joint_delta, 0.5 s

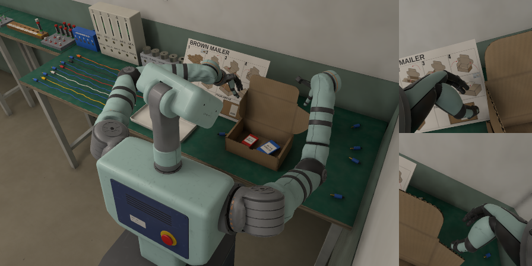R joints 65 22 0 75 60 -108 68, 682 -185 237, 7 35 -94, 98 -19 0, 46, tips 13 10 105, 18 69 105, 3 68 105. L joints 88 51 -76 84 75 -54 103, 662 99 190, 11 -49 -86, -97 -23 1, 39, tips 12 -14 104, 18 -65 105, 3 -65 105. Torso joints 236. Base. Camera -354 -361 1037, 60 40 -70, 51 -86 -5

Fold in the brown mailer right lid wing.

R543515475413448530483501t500500499i500500500m500500500 L466524565466654623265483t501490499i500508500m500507500 B500500500
